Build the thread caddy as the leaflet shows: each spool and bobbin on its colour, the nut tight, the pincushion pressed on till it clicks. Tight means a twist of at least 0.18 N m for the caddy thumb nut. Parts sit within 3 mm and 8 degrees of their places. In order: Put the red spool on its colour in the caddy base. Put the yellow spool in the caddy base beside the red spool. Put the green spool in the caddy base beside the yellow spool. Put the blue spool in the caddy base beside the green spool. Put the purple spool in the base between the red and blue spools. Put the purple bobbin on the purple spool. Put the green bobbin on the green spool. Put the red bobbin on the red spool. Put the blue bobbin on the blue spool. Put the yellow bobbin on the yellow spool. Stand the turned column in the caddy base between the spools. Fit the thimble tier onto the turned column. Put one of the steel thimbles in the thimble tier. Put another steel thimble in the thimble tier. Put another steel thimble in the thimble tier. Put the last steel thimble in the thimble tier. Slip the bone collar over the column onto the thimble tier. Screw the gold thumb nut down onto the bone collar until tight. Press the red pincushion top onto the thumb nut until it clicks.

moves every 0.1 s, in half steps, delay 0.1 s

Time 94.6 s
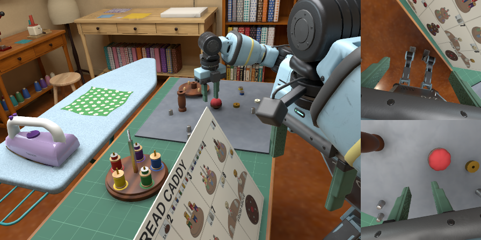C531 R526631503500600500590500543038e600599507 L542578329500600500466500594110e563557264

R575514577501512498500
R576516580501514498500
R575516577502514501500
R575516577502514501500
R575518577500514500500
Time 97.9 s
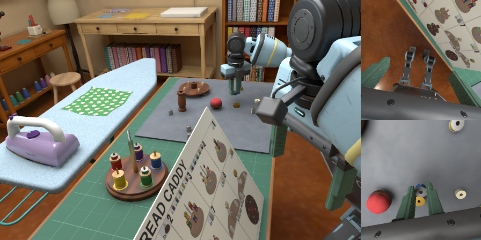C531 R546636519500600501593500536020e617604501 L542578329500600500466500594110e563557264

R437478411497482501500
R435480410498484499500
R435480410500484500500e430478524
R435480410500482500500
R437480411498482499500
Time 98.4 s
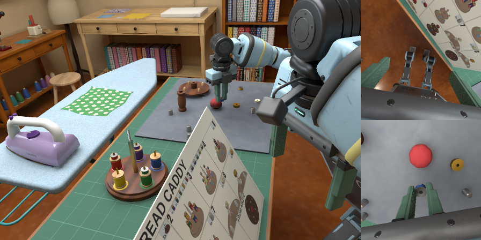C531 R529631494500600501586499551020e598600507 L541578329500600500466500594110e563557264

R435480410497482501500
R435480410499482502500
R434480412500482500500
R434482412500482500500
R432486411499482502500
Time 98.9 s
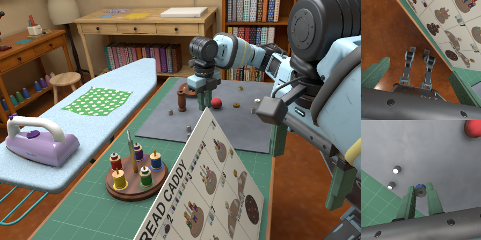C531 R511625469500600501576499565020e570595508 L542578329500600500466500594110e563557264

R432486411499482502500
R434484412498482499500
R434482412498482499500
R434480412499482502500
R434482412499482502500
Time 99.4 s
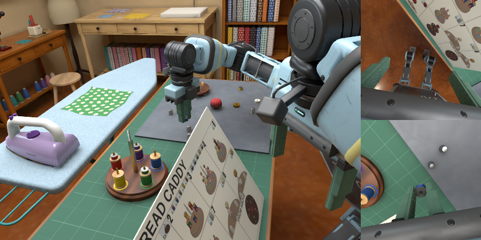C531 R493621445500600500564500577020e541587497 L541578329500600500466500594110e563557264

R432486411500482500500e414462436
R434494412500482500500
R439506416499482502500
R453524438499486502500
R470532463499490502500
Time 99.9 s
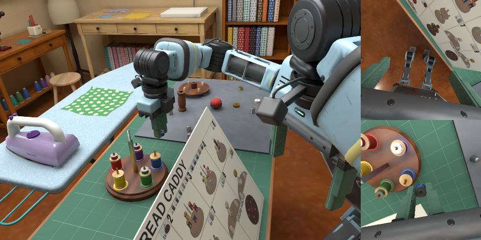C531 R476620421500600500550499586020e522580480 L541578329500600500466500594110e563557264

R486522483
hold
hold
hold
hold
R501512503
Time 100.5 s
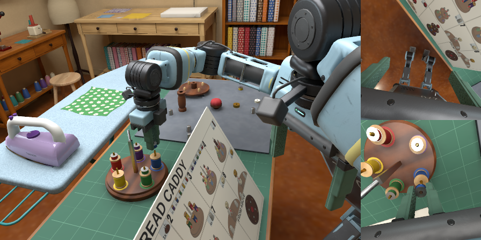C531 R474623418500600500548500588020e520581478 L542578329500600500466500594110e563557264

R502520501
R502520501
R500516500e502494501
R500518500
R500522500
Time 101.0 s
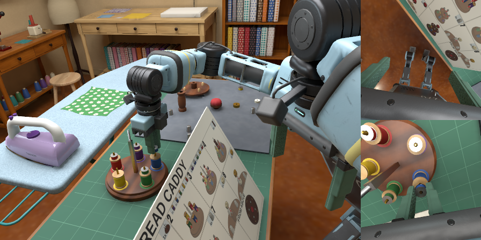C531 R474628418500600500548500588020e521581479 L542578329500600500466500594110e563557264

R499522502
R500516500
R500510500
hold
hold
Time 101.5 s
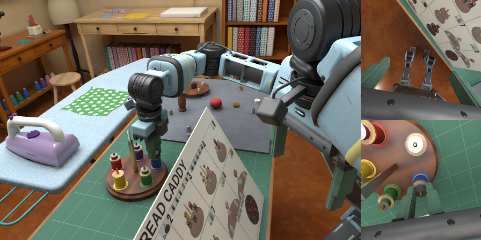C531 R474632418500600500548500588020e521582479 L542578329500600500466500594110e563557264

hold
R500502500501500498515
R500502500501500498514
hold
hold
hold
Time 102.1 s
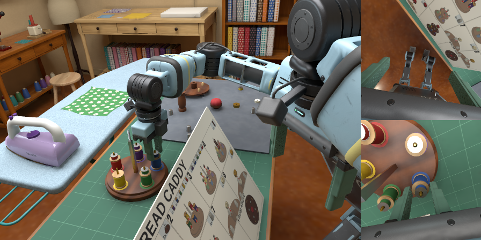C531 R474632418501600500548499588034e521582479 L542578329500600500466500594110e563557264

hold
R499480502
R502462505
R512456516499506502500
R524460535501512503504
R540468559500520500500
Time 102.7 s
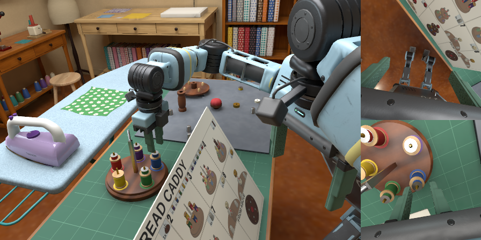C531 R477624422499600500552500586036e524579482 L541578329500600500466500594110e563557264

R552482580500526500500
R559494589500528500500
R559502589501528498500
R560506588501528498500
R559508589500528500500
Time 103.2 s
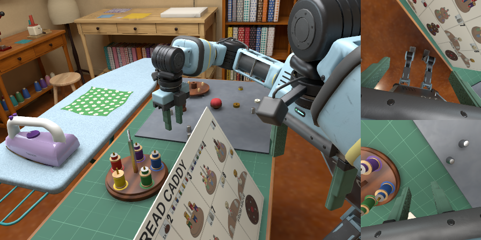C531 R492622445499600500572500570038e544586498 L542578329500600500466500594110e563557264

R559510589500528500500
R559510589501528498500
R560510588501526498500e587540525
R560510588501526498500e593534521
R559510589501528498500e592522514
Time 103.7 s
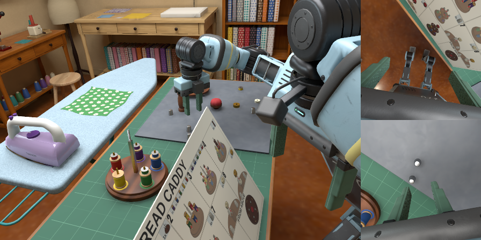C531 R508624469499600500587500549038e568598507 L541578329500600500466500594110e563557264

R557510589500528500500e594508509
R558510587500528500500e599496504
R560508588501528498500e592492499
R559506589501526498500e584500493
R559508589502526501500e577510488
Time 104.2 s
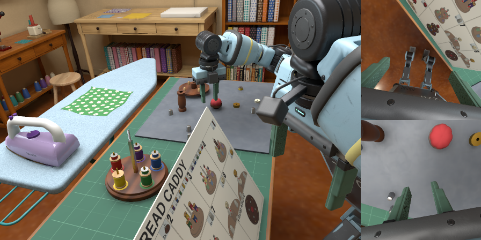C531 R523627494500600500597500525038e594599508 L542578329500600500466500594110e563557264

R560508588502528501500e573500488
R560506588500528500500e568482484
R557504589500526500500e559482485
R558506587500526500500e546494485
R558508587500528500500e534504487
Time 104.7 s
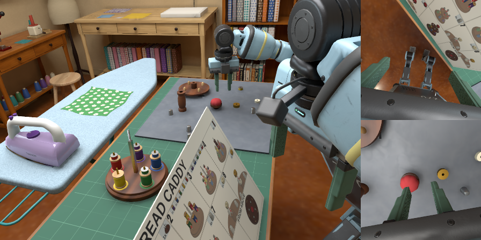C531 R539628518499600500600501499038e611597504 L542578329500600500466500594110e564557264

R559512589501528498500e529502489
R560514588502528501500
R558518587502528501500
R557526584501528498500
R550530579500526500500
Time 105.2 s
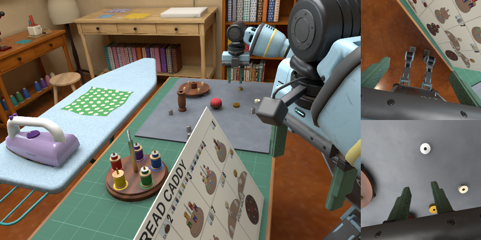C531 R555633543500600500596500472038e617598502 L542578329500600500466500594110e563557264

R539536561502520501500
R524536539503514499500
R510522517
R502508505
R500502500500500500500
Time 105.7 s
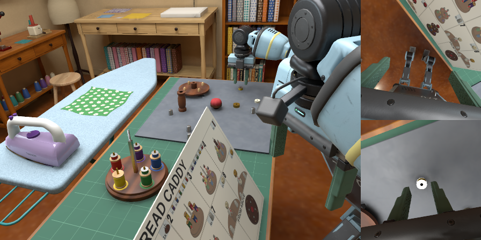C531 R561640552500600501592500462038e618600502 L541578329500600500466500594110e563557264

hold
hold
R499510497
R501522498
R501526498
R500522500
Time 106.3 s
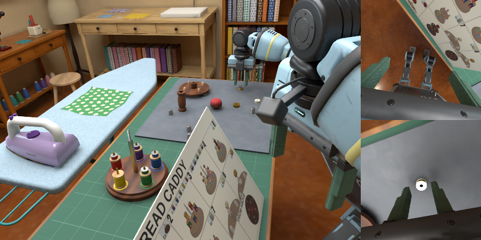C531 R561643552500600500592500462038e618601501 L542578329500600500466500594110e563557264

R500518500
R500514500
R498508499
hold
R500500500
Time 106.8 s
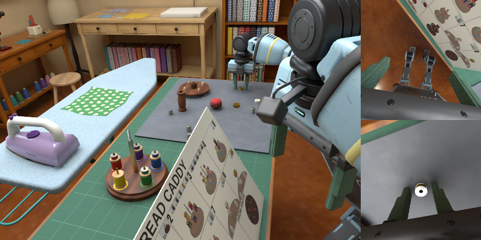C531 R561647552500600500592500462038e618603501 L542578329500600500466500594110e563557264

R500500500500500500479
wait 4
R500500500500500500497
hold
hold
R499484497
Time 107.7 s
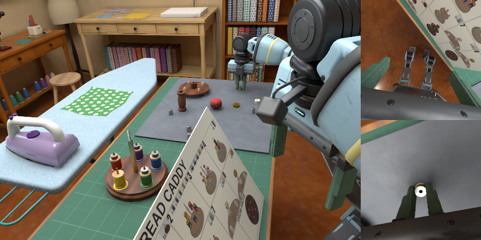C531 R561647552500600500592500462019e618603501 L542578329500600500466500594110e563557264

R493466490498502499500
R478458466498504499500
R462458442500508500500
R451464424500510500500
R445474412500512500500
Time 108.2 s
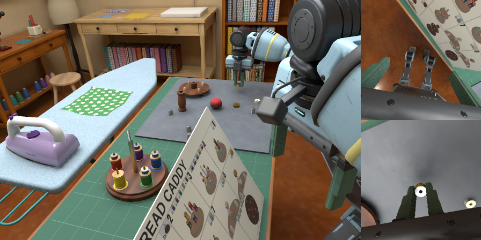C531 R555637543500600500591500458019e618600501 L542578329500600500466500594110e563557264

R441480411500512500500
R442482409497512501500
R440486408497512501500
R440488408498512499500
R440490408500512500500e455490517
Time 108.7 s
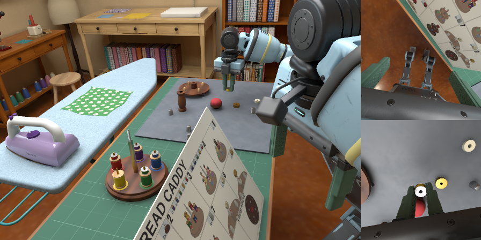C531 R540632518500600500585500448019e610601504 L542578329500600500466500594110e563557264

R440490408499512502500
R440490408497512501500
R438490407498512499500
R438490407498512499500
R439490410499512502500
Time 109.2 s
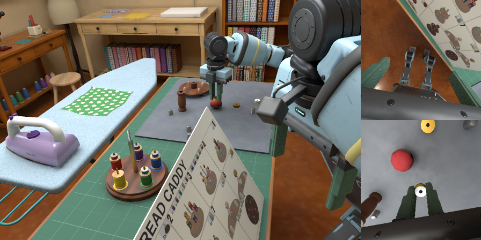C531 R524630492500600500579500438019e593598508 L542578329500600500466500594110e563557264

R439488410499512502500
R439488410500512500500
R439488410498512499500
R439488410497512501500
R440486408499512502500
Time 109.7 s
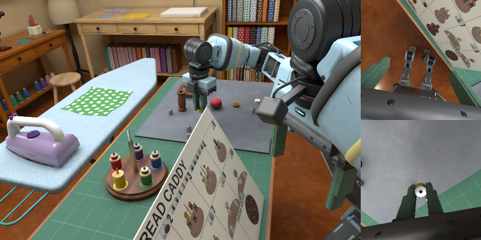C531 R507626467500600500571500430019e566594507 L541578329500600500466500594110e563557264

R443484407500512500500
R443484407500510500500
R444484408499510502500
R445484406497512501500
R445484406498512499500
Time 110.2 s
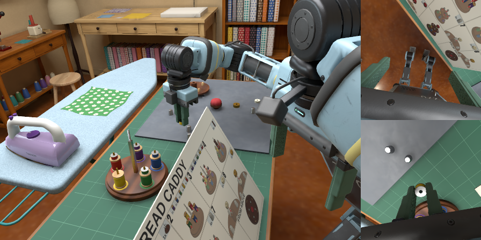C531 R492622441500600500563500423019e539587496 L541578329500600500466500594110e563557264

R445484406500510500500
R444484408499510502500
R439484410499512502500
R436488413500512500500e439456421
R428490420500512500500e445460417
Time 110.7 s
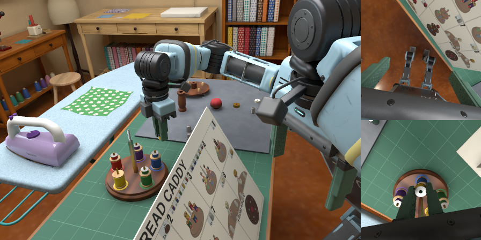C531 R477618416501600500554499416019e518578475 L542578329500600500466500594110e563557264

R420492430499512502500e448476414
R410504445499512502500e454492416
R407516463499512502500
R425528482499508502500
R451532496499504502500
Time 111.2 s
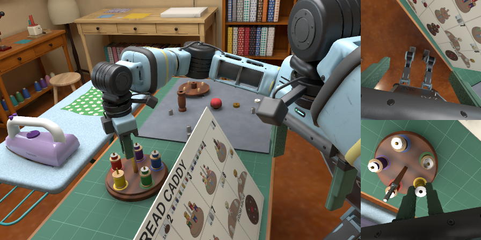C531 R454619400501600500544500410019e507575453 L541578329500600500466500594110e563557264

R477522503
hold
hold
hold
R498514499
